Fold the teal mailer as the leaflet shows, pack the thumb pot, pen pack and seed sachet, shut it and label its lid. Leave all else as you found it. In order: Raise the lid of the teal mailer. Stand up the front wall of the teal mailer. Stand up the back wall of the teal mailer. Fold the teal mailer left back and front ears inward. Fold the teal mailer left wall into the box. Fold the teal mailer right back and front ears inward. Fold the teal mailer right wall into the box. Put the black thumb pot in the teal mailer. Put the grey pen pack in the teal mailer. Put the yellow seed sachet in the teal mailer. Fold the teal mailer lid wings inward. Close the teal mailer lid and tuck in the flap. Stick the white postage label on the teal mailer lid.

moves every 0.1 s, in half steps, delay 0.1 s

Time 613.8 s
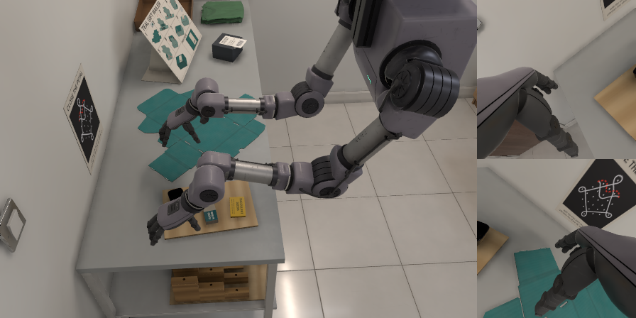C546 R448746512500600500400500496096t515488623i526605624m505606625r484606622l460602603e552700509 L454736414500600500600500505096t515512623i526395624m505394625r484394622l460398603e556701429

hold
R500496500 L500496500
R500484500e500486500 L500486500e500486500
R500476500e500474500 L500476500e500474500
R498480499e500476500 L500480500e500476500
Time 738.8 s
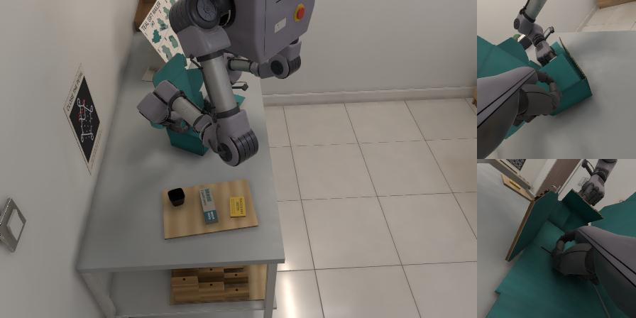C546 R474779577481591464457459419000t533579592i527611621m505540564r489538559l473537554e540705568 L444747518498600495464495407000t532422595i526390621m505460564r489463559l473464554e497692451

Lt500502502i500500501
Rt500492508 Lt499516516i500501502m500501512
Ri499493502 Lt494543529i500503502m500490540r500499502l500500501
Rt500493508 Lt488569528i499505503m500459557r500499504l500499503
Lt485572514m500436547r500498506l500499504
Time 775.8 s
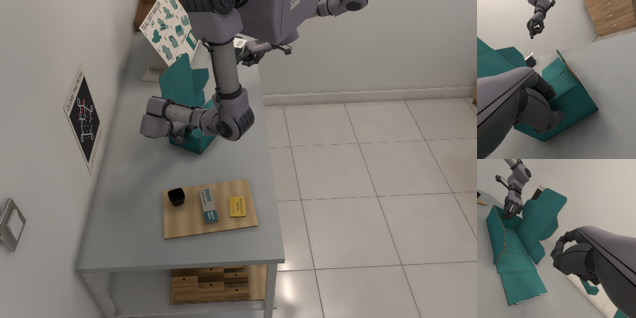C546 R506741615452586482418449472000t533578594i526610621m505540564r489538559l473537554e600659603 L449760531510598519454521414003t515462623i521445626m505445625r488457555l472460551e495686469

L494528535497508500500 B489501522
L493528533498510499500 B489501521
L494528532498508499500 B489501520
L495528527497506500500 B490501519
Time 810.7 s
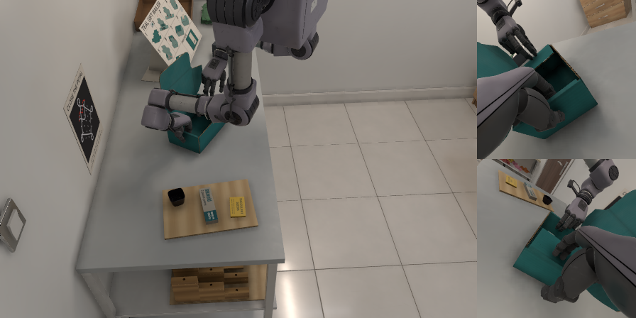C546 R475750584493599487448485416058t515510624i524583625m505584625r489540566l473537559e555687571 L448762533504600509450510414003t514463624i521446625m505446624r488456557l472460551e500686484

R497514485489496507500t500504500i500497500m500499501
R494514485489496507500t500515499i499492500m500493500r500500498l500501498
R494512485489496507500t501525495i499487498m500489498r500500497l500500497
R494512485488498508500t500497500i500501500m500500501r500500501l500500501
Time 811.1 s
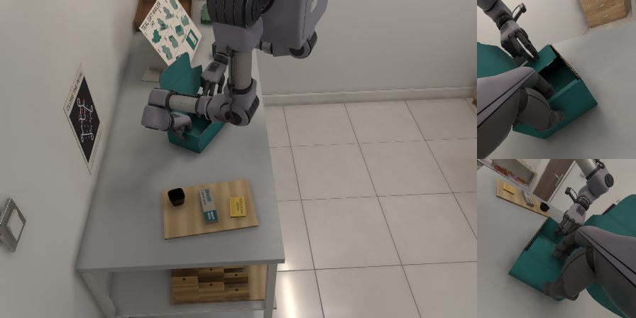C546 R473753580488597478451475416042t515520624i523577625m505578624r489540565l473538558e554687573 L448762533504600509450510414003t514463624i521446625m505446624r488456557l472460551e500686484

R496514486488498508500i501507500r500500502
R496514486489496507500i501510501r500500502
R495512488489496507500m500503500
R498506493492500504500i500501500
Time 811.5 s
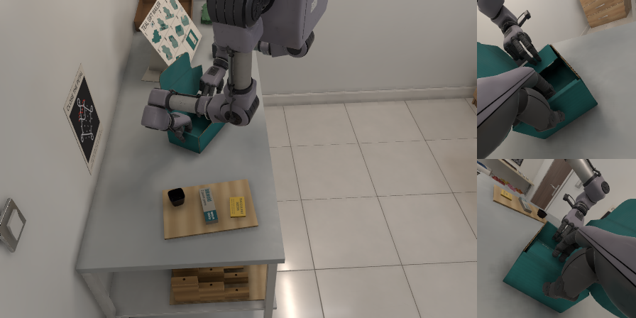C546 R472755577483594469455465418051t515515624i524581625m505580625r489540566l473538560e552687575 L448762533504600509450510414003t514463624i521446625m505446624r488456557l472460551e500686484

Ri500499500m500501500
R503502500500500500500
hold
Rt500501500m500501500
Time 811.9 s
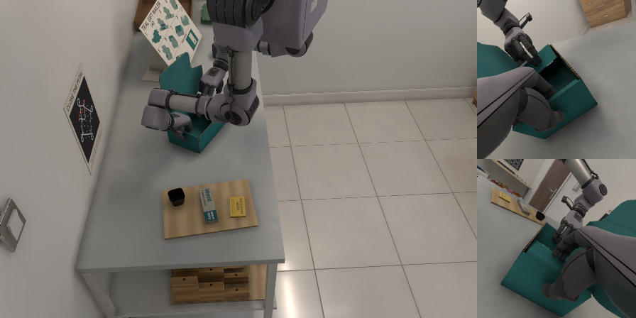C546 R471755576482593467456462419053t515513624i524581625m505582625r489540566l473538560e551687576 L448762533504600509450510414003t514463624i521446625m505446624r488456557l472460551e500686484

R504502501501500498500t500504500i500496500
R504504501504500498500t500508500i499492500m500500501
R505506504505500497500t500510500i500500501m500500501
R506506505505500497500t500507500i500502500
R505506504505500497500t500504499i500496499m500496499r500500499l500500499
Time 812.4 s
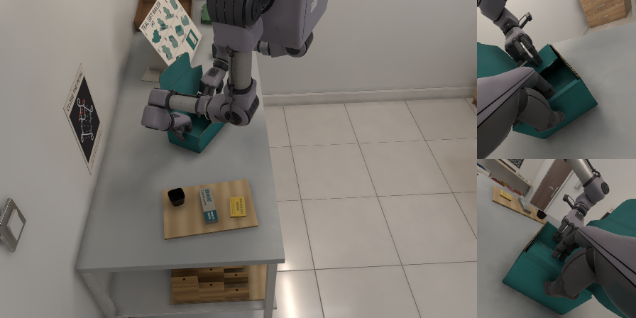C546 R472756577483594469455465418047t515519624i523579626m505582626r489540566l473538560e551687576 L448762533504600509450510414003t514463624i521446625m505446624r488456557l472460551e500686484

R506506502505500497500i499491499r500500498l500500498
R505506504505500497500t500502500i499490499m500495499
R505506504505500497500t500503500i499493500r500500498l500500498
R505506504504500498500t500504500m500497500
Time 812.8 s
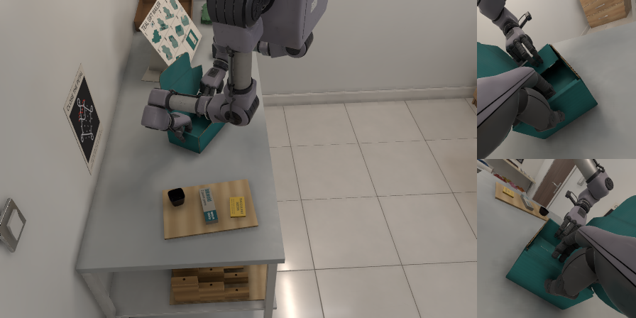C546 R472757578485595473454469417041t515521624i523576625m505579625r489540565l473538558e551687575 L448762533504600509450510414003t514463624i521446625m505446624r488456557l472460551e500686484

R506508505505500497500t500505499
R506508505505500497500i500494499m500497499
R508508506505500497500
hold
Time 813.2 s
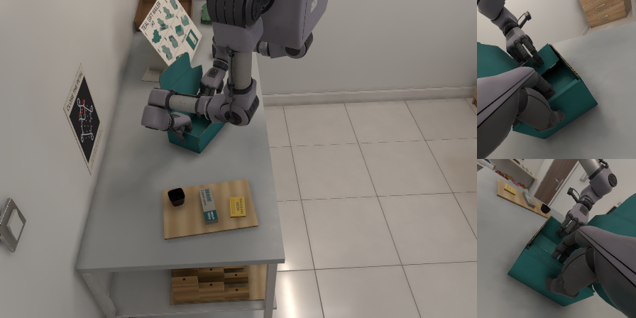C546 R472757578486596475454472416038t515524624i523576626m505578625r489540563l473538557e550687574 L448762533504600509450510414003t514463624i521445625m505446624r488456557l472460551e500686484

hold
R509512502512504510500
R512516502520508522500
R513520500524510528500
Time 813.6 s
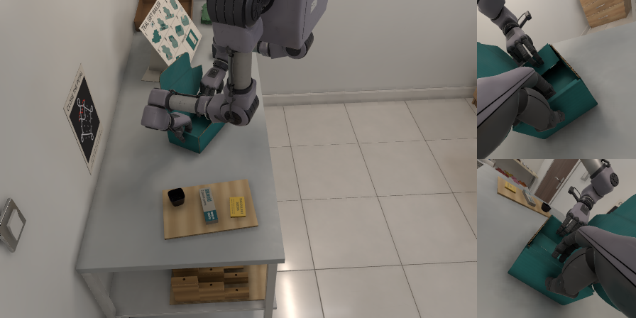C546 R472758578483596479454473415038t515525623i523577625m505578625r489540563l473538557e552687572 L448762533504600509450510414003t514463624i521445625m505446624r488456557l472460551e500686484

R511520499525508529500t500502500i499493500
R508514496524508531500m500499500
R508512496523510532500t500502500i500495499m500499500
R508514496521510531500t500503500i500495499m500498500r500500499
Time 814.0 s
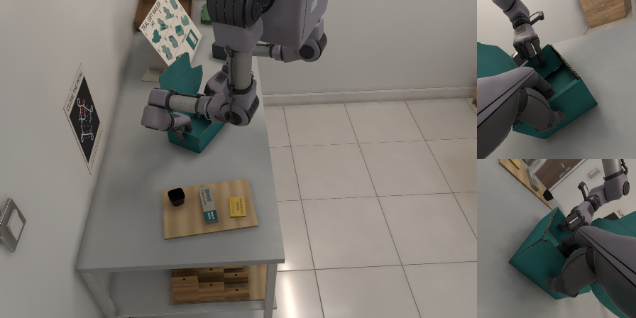C546 R473761578461592496454477414032t515527623i523573625m505575624r489540563l473538557e562686566 L448762533504599509450510414003t514463624i521446625m505446624r488456557l472460551e500686484

R508514496521508528500t501505499i500495499m500497500
R507508498513506516500t501505499i500495500m500496500l500501499
Rt501506499i500494500m500496500
Rt500506499i499493499m500496500r500500499
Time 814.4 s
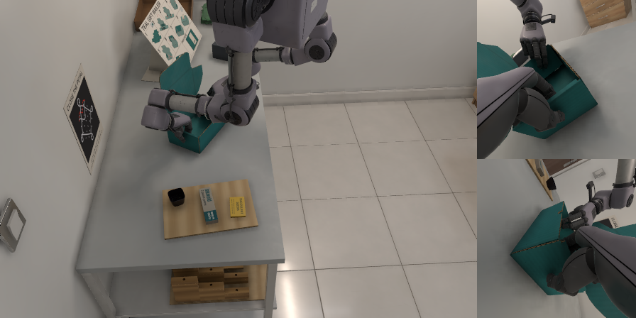C546 R473762578444582510453479414025t516531623i523571625m505572624r489541562l473538557e569684562 L448762533504599509450510414003t514463624i521445625m505446624r488456557l472460551e500686484

R503500500t500507498i499492498m500496499 L503500500500500500500
Rt501509498i499491498m500496499l500500499
Rt501510497i499490498m500496499 L502504501
Rt501511497m500496499
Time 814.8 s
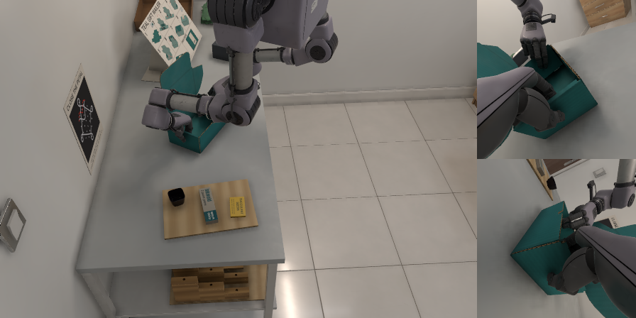C546 R474762578445583511453479414021t515533623i522569625m505568624r489541561l473539556e569684561 L448762533503600509450510414003t514463624i521445625m505445625r488457557l472460551e500686484

Rt502513496i499490498m500496499r500501499
Rt502515496i499489498m500495499l500500499
R497502500t502516495r500501498
R494506500500500503500t502518494i499488497m500494498l500501498
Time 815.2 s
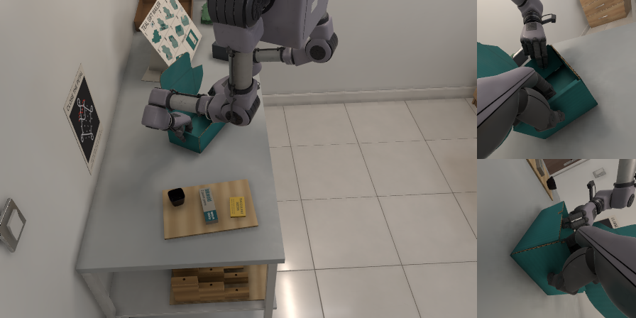C546 R473762578445583511453479414019t515533623i522568625m505566624r488541561l473538555e569684561 L448762533504600509450510414003t514463624i521445625m505445625r488457556l472460551e500686484

Rt503519493i499487496m500493497r500500498
Rt503520493m500493498
Rt504521492i499487496
Rt504522491i499487496m500492497
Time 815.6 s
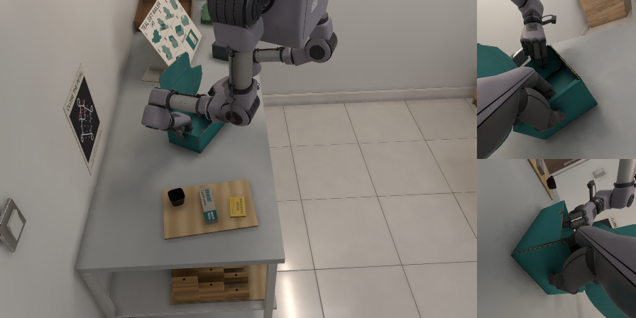C546 R473762578444582511453479414017t514534623i522566625m505565624r488542558l472539553e569684562 L448762533504600509450510414003t514463624i521445625m505445625r488457556l472460551e500686484

Rt504523491i499486496
Rt505524491m500491497
Rt505524490i499485495
Rt505525489m500491496
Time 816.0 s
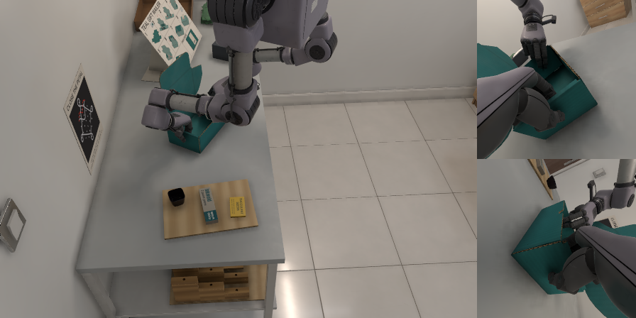C546 R473762579444582511453479414016t514535623i522565625m505565624r488541558l472539553e569684562 L448762533504600509450510414003t514463624i521445625m505446625r488457556l472460551e500686484

Rt505526489i499484495m500490496
Rt505527488r500501499l500500499
Rt506528488i499484495m500489496
Rt506529486i499483494m500489495
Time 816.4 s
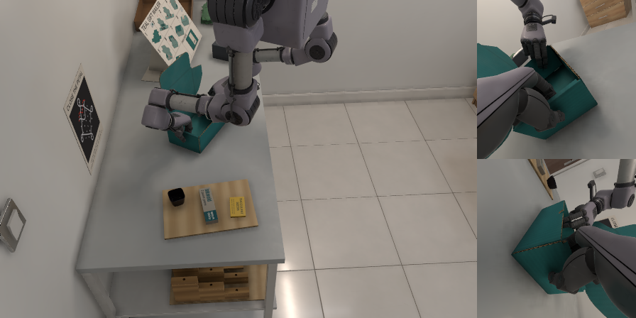C546 R473762579444582511453479414015t514535623i522565625m505564624r488542558l472539553e569684562 L448762533504600509450510414003t514463624i521445625m505446625r488457556l472460551e500686484

R498502499
Rt507530485i499483494m500488495
R498504499
Rt507531484i499482493m500487494r500500499l500501499
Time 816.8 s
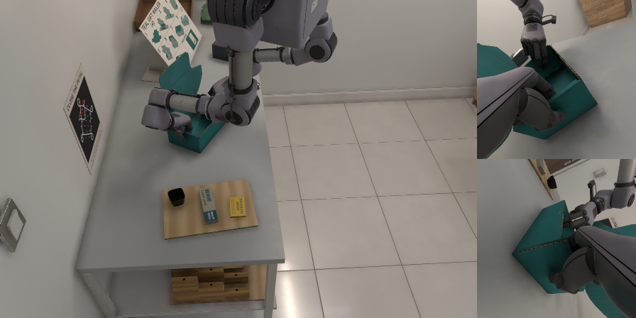C546 R473762579444582511453479414013t514536622i522564625m505564624r488543557l472539552e569684562 L448762533504600509450510414003t514463624i521445625m505446625r488457556l472460551e500686484

hold
Rt507532483i498481492m500486493
R500504500
hold
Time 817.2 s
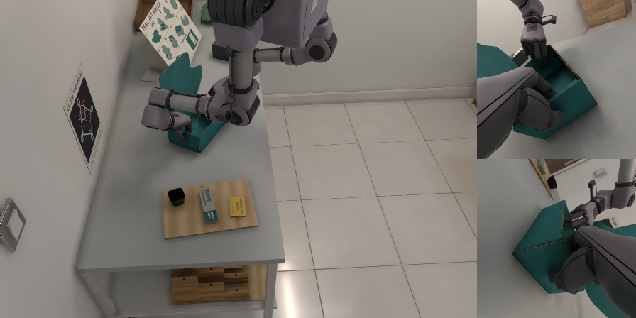C546 R473763579444582511453479414012t514537622i522564625m505564624r488543557l472540551e569684562 L448762533504600509450510414003t514463624i521445625m505446625r488457556l472460551e500686484

hold
hold
hold
R500504500493498489500
